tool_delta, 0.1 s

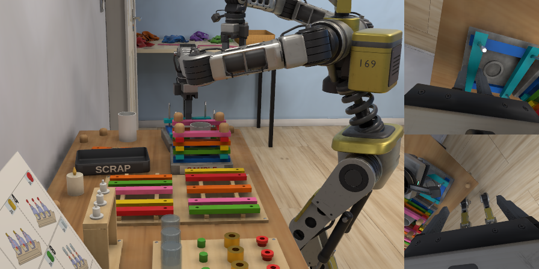R 109 266 1833, 0 100 0, 50 0 87, 110. L -45 445 1741, 0 100 0, 22 0 -98, 21. Base. Camera 509, 0 28 96, 100 -1 0

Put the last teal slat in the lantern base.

R500500500 L501500515500500500479 B500500500
